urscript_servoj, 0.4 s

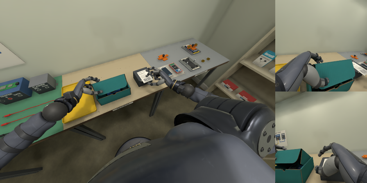R joints -45 53 17 127 7 9 88, 415 -272 139, 51 74 -45, 81 -23 53, 50, tips 15 24 124, 23 70 126, 6 107 125, -10 40 66, -21 39 60. L joints 48 50 -69 124 17 -33 99, 496 16 153, 12 -78 -62, -96 6 -27, 57, tips 17 -12 125, 24 -83 126, 7 -85 125, -10 -40 64, -21 -39 57. Torso joints 670. Base. Camera 112 -33 569, 50 -26 -83, -47 -88 0
servoj([-0.7893, 0.9310, 0.2948, 2.2211, 0.1206, 0.1572, 1.5276]) # right
rq_move(123) # right
set_thumb([0.015, 0.024, 0.124]) # right
set_index([0.023, 0.070, 0.126]) # right
set_middle([0.006, 0.107, 0.125]) # right
set_ring([-0.010, 0.040, 0.066]) # right
set_little([-0.021, 0.039, 0.060]) # right
servoj([0.8345, 0.8641, -1.1993, 2.1581, 0.3026, -0.5767, 1.7293]) # left
rq_move(104) # left
set_thumb([0.017, -0.012, 0.125]) # left
set_index([0.024, -0.083, 0.126]) # left
set_middle([0.007, -0.085, 0.125]) # left
set_ring([-0.010, -0.040, 0.064]) # left
set_little([-0.021, -0.039, 0.057]) # left
set_torso([0.670])
set_base([0.000, 0.000, 0.0000])

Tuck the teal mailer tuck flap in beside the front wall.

servoj([-0.8402, 0.6964, 0.3692, 2.1683, -0.1317, 0.3414, 1.3276]) # right
rq_move(133) # right
set_thumb([0.015, 0.025, 0.124]) # right
set_index([0.023, 0.066, 0.125]) # right
set_middle([0.006, 0.105, 0.125]) # right
set_ring([-0.010, 0.041, 0.066]) # right
set_little([-0.021, 0.039, 0.061]) # right
servoj([1.0279, 0.8220, -1.3173, 2.0351, 0.6607, -0.6393, 1.6362]) # left
rq_move(139) # left
set_thumb([0.016, -0.014, 0.124]) # left
set_index([0.024, -0.081, 0.126]) # left
set_middle([0.006, -0.080, 0.124]) # left
set_ring([-0.010, -0.040, 0.059]) # left
set_little([-0.020, -0.039, 0.055]) # left
set_torso([0.669])
set_base([0.000, 0.000, 0.0001])
